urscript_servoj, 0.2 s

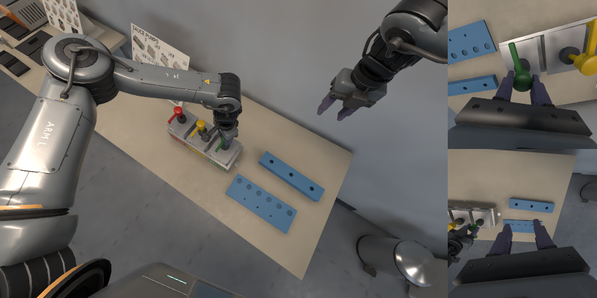R joints 125 20 -126 81 -73 36 -33, 570 -180 459, 1 0 -100, -2 -100 0, 46. L joints 96 21 -115 92 -67 5 122, 496 109 233, 1 0 -100, 63 77 1, 36. Torso joints 511. Base. Head 19 69. Camera 213 18 868, 35 12 -93, 32 -95 0
servoj([2.1851, 0.3494, -2.1953, 1.4110, -1.2810, 0.6217, -0.5823]) # right
rq_move(132) # right
servoj([1.6808, 0.3635, -2.0066, 1.6133, -1.1703, 0.0803, 2.1276]) # left
rq_move(157) # left
set_torso([0.511])
set_base([0.000, 0.000, 0.0000])
set_head([0.3303, 1.1975])

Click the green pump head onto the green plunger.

servoj([2.1863, 0.3504, -2.1950, 1.4127, -1.2820, 0.6222, -0.5822]) # right
servoj([1.6728, 0.3627, -2.0106, 1.6115, -1.1656, 0.0745, 2.1274]) # left
rq_move(184) # left
set_head([0.3291, 1.1952])
